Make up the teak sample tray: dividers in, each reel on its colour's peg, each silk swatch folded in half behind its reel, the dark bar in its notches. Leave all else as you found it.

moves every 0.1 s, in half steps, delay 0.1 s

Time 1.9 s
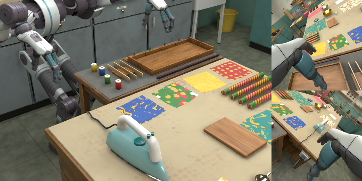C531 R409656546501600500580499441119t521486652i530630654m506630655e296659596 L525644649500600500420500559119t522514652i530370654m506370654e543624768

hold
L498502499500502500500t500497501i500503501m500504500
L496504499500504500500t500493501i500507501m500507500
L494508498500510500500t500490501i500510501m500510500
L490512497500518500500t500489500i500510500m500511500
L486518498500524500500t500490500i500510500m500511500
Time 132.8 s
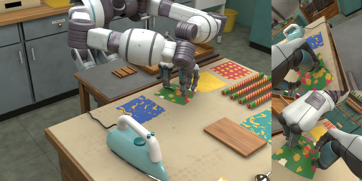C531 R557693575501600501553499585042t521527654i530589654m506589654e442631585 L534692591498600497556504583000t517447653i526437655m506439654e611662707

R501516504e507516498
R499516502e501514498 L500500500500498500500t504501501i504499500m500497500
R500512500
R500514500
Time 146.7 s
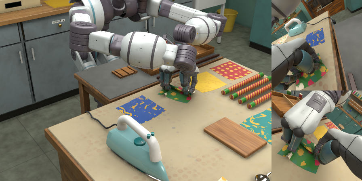C531 R557695576501600501551498586000t522552651i530568654m506565652e442633584 L536695591499600499550501587000t521450651i530432654m506435653e611663707

R500478500499504502500 L501478503500504500500
R498472499499506502500 L501472504500506500500e501480498
R496466501500510500500 L500466506500510500500
R493462502500512500500 L501460509500514500500
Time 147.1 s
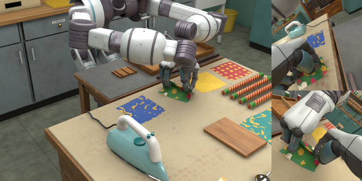C531 R556689576500600501554499584000t522552651i530568654m506565652e441629585 L536689591499600498554502584000t520449651i530432654m506435652e611660707

R493460502500514500500 L500460513502516501500
R493456502500516500500 L500456513502516501500
R493454502500518500500 L501454511500516500500
R493458502500516500500 L501456511500516500500
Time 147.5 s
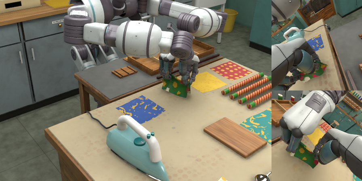C531 R555681576500600501563499577000t522552651i530568654m506565652e436624585 L536680594499600499563501578000t520449651i530432654m506435652e611657706

R493462502501514498500 L501462511500514500500
R493470502501512498500 L501470509502512501500e499482496
R496478501500508500500 L501480504502508501500
R499488502 L499488502
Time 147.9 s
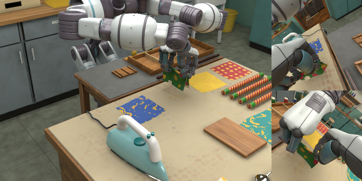C531 R554674577501600501570499572000t522552651i530568654m506565652e432621585 L536673596499600499570501572000t520449651i530432654m506435652e611654706

hold
hold
hold
hold
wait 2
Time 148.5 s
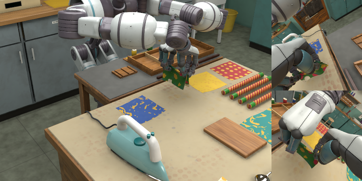C531 R554673577501600501570499572000t522552651i530568654m506565652e432620586 L536673596499600499570501572000t520449651i530432654m506435652e611654706

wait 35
R500500508500502500500 L501498509500502500500
R500500519 L502498521
R501498538500504500500 L504498541500504500500
R499496556500506500500 L505498558502506501500
R501496571500508500500 L508496576501506503500
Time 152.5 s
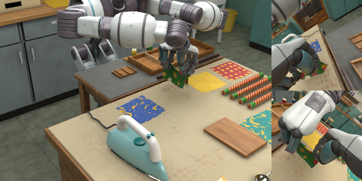C531 R554673582501600501571499570000t522552651i530568654m506565652e429619586 L536673602499600499571501570000t520449651i530432654m506435652e614655711

R500496580500506500500 L507496584503506503500e531504562
R501496584500506500500 L508496588503508503500e528502563
R501496584500508500500 L508496588504508501500e525502562
R501496584501508498500 L508496588504508501500e524506564
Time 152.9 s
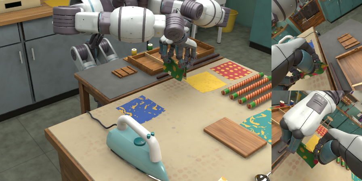C531 R554673599500600500575499566000t522552651i530568654m506565652e426614587 L538672619498600500575502567000t520449651i530432654m506435652e620656724

R501498584501508498500 L507496590505508504500e521504565
R499500584502508501500 L506498588505508504500
R500496582502506501500 L507498586505506504500
R500500582 L505500585
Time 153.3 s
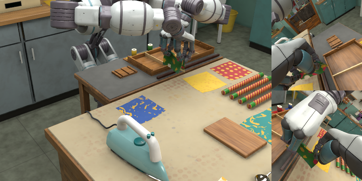C531 R554672616501600500578499562000t522552651i530568654m506565652e425609589 L539671637496600502578502563000t520449651i530432654m506435652e624657738

R500500580500502500500e508482507 L503500583504504501500
R500502580 L502500580504502501500
R500500580 L500502580505502504500e511496571
R500500580 L500502580
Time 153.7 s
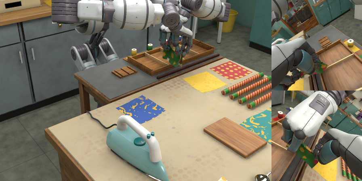C531 R555672632501600500579499561000t522552651i530568654m506565652e428604590 L539672654495600504579501561000t520449651i530432654m506435652e627657753

R498502579 L500502580504500501500
R498502579 L500500580504500501500
R498502579 L500502580505500504500
R499504575 L501504576
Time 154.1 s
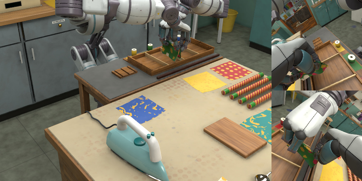C531 R554672649501600500579499561000t522552651i530568654m506565652e432597593 L539672671494600505579501561000t520449651i530432654m506435652e628657769

R501508571e527504500 L501508570
R500512561e527550479 L502512559504500501500e496492568
R500518548e527586467 L500518548
R501522532e522586469 L500520534
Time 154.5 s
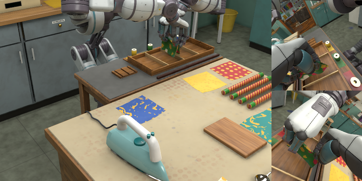C531 R555674663501600500579499561000t522552651i530568654m506565652e438604591 L540674685493600507579501561000t520449651i530432654m506435652e627656783

R501522523e519588472 L500522525
R502516515501500498500e513576479 L502516515
R500510508e508552488 L500510508
R499504504e504524495 L499504504
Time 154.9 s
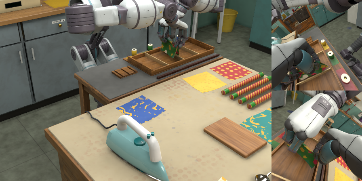C531 R555678668501600501579499561000t522552651i530568654m506565652e441619587 L540677689493599507579501561000t520449651i530432654m506435652e626657788

Re503508499 L499502502
hold
R500502500
hold
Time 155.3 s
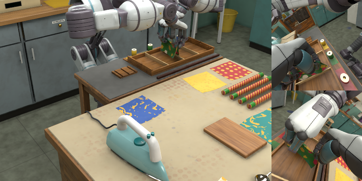C531 R555678668501600501579498561000t522552651i530568654m506565652e441620587 L539678690493599508579501561000t520449651i530432654m506435652e626657789

hold
hold
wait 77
R502496501501500498500 L502496501501500498500
R502492501503500497500 L502492501503500497500
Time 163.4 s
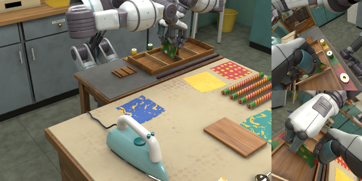C531 R555678668501600501579498561000t522552651i530568654m506565652e441620587 L539678690493599508579501561000t521449651i530432654m506435652e626656788

R505486504507500492500 L505486504507502492500
R510482507510500488500 L509482505510502488500
R515482511511500487500 L516482509511502487500
R521488513511502485500e497526495 L522486515511502485500
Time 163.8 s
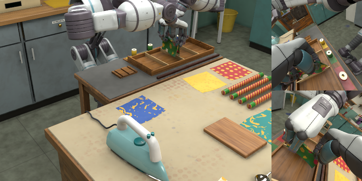C531 R556675669507600506579491561000t522552651i530568654m506565652e439622586 L541675691499599513579493560000t521449651i530432654m506435652e627654784

R526496519511502485500 L528494519511502485500
R529502522511500487500m500496498 L528502519511502487500
R528510519510500488500 L526508519510502488500
R522516515507500490500 L522514517507502490500
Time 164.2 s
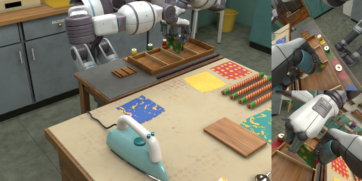C531 R562674674517598513577479560000t522552651i530568654m506565652e441627585 L547674695509598520579481558000t521449651i530432654m506435652e627652784

R515522511506500494500 L515522511506502494500
R508526507504500495500 L506526506504500495500
R500530500 L500528500
R491526495e487524494 L493526496
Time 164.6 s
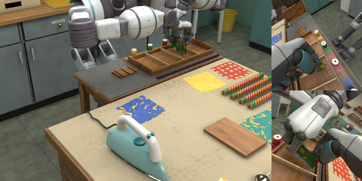C531 R565679676521596516577473559000t522552651i530568654m506565652e442631585 L550679697513596523578475557000t520449651i530432654m506435652e627653784

R485522489e481522494 L485522489e502502486
R481518486 L479516485e503502476
R479510481 L477512480
R474510481 L474512481
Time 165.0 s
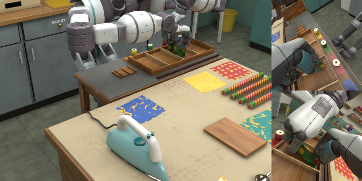C531 R562683673521596516576473558000t522552651i530568654m506565652e438634584 L547683695514596523578475557000t520449651i530432654m506435652e627655780

R475508480 L475508480
R475510480 L474508481
R474510481 L476510482
R476512482 L478512483
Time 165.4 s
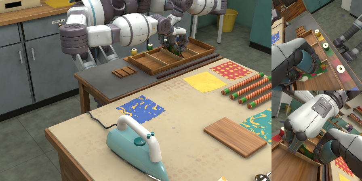C531 R557685669522596516577473558000t522552651i530568654m506565652e430636583 L542685691514596523578475557000t520449651i530432654m506435652e628656771

R480514483e471518497 L479514485
R481516486 L481514486
R483516488 L483516486
R485516489 L483516488
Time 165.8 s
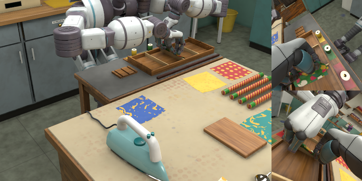C531 R553688666522596516576473558000t522552651i530568654m506565652e425639583 L538688688514596523578475557000t521449651i530432654m506435652e628658765

R485516487 L485516489
R485516489 L485516489
R485514489 L485514489
R487512489 L485512489
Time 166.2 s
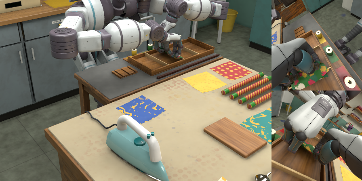C531 R549691664521596516577473558000t522552651i530568654m506565652e420641582 L534691685514596523578475557000t521449651i530432654m506435652e627660761

R487510488 L487510489
R487510489e483496501 L487510489e499500483
R488508490e485488502 L488508490
R490506493e489482503 L490506493
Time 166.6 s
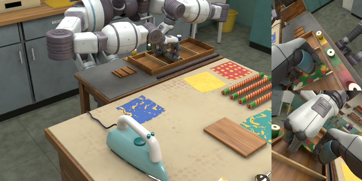C531 R547694661521596516577473558000t522552651i530568654m506565652e417640583 L531693683514596523578475557000t521449651i530432654m506435652e627661757

R494504494 L493504496
R495502496 L495502496
hold
hold
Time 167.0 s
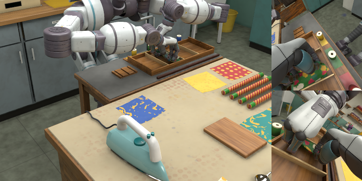C531 R545695660522596516577473558000t522552651i530568654m506565652e415639583 L530694682514596523578475557000t521449651i530432654m506435652e627661755

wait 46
R501500498
R499500497 L499500497
R497500497 L497500497
R495500494 L495502494
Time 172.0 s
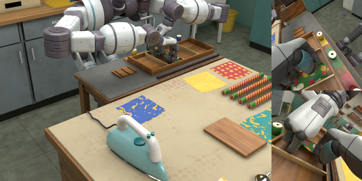C531 R545695660521596516577473558000t522552651i530568654m506565652e415639583 L530694682514596523578475557000t521449651i530432654m506435652e627661754

R494502494 L495502494
R494502494 L494500494
R495500494 L494500494
R495500494 L494500494
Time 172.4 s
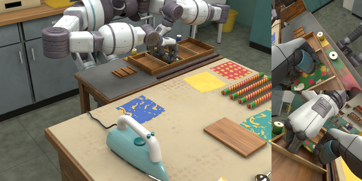C531 R544695659521596516577473558000t522552651i530568654m506565652e413640583 L529694680514596523578475557000t521449651i530432654m506435652e626662752

hold
R499502497 L499500497
hold
hold
hold
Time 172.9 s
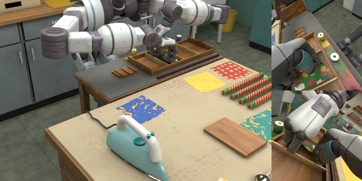C531 R543695658521596516577473558000t522552651i530568654m506565652e412640583 L528694680514596523578475557000t521449651i530432654m506435652e626662751

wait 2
Rt501512495i499490496m500498499 Lt503486495i500512495m500502499
Rt500501499i500498499m500505501 Lt502498499i500503498m500496501
Rt500491502i500506501m500510502 Lt501508502i500494500m500490502
Rt500488502i500508501m500511502 Lt500511502i500492500m500489502
R498500499t500488502i500508501 Lt500512503i500491501m500487503
Rt500494501i500503500 Lt500506501i500496501m500487503
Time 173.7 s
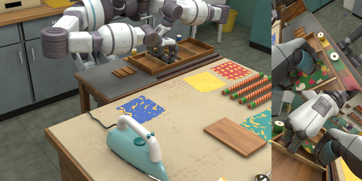C531 R544695658521596516577473558013t522542653i530576654m506575654e412640583 L529694680513596523578476558011t521459653i530425654m506431652e626662752

Lt500502500m499487503
Rt500498501 Lm499486504
Lt500499500m499486504
Lm499485505
Lm499484504
hold
